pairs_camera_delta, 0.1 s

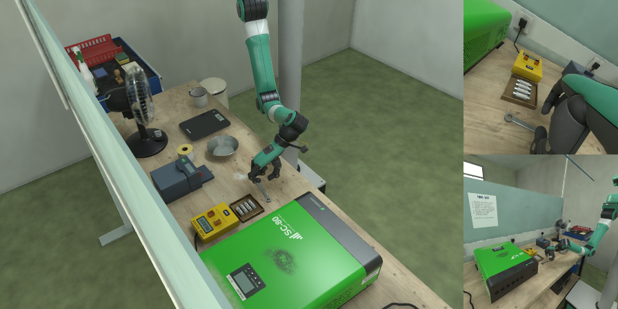R 128 103 1492, 0 79 61, -95 19 -24, 14, tips 24 34 133, 26 82 135, 8 54 93. Camera 1142, -9 -74 -67

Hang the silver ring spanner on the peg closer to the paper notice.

position x=-8 y=+15 z=+20 rotation rx=-1.3 ry=+1.4 rz=-5.5 grip=+1 thumb thumb_x=+0 thumb_y=+0 thumb_z=+0 index index_x=+0 index_y=+0 index_z=+0 middle middle_x=+0 middle_y=+0 middle_z=+0
